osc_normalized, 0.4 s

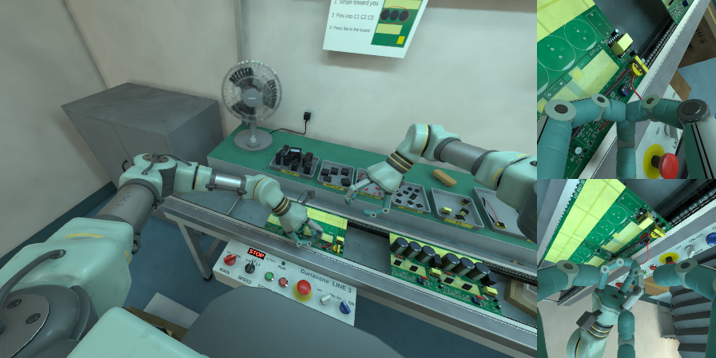R 571 -29 215, -33 40 -86, -94 -23 26, 55, tips 0 -36 137, 31 18 137, -31 17 136. L 485 48 107, 2 -77 -64, -17 -64 75, 0, tips 0 6 134, 6 -4 134, -6 -4 134. Base. Head 22 42. Camera 105 75 679, 68 26 -68, 38 -93 3

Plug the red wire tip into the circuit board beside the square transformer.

[0.000, 0.000, 0.000, 0.000, 0.000, 0.000, 0.22, 0.000, 0.000, 0.000, 0.000, 0.000, 0.000, 0.000, 0.000, 0.000, 0.005, 0.008, 0.003, 0.000, 0.000, 0.000, 1.00, 0.000, 0.000, 0.000, 0.000, 0.000, 0.000, 0.000, 0.000, 0.000, 0.000, 0.000, 0.000, 0.000, 0.000]
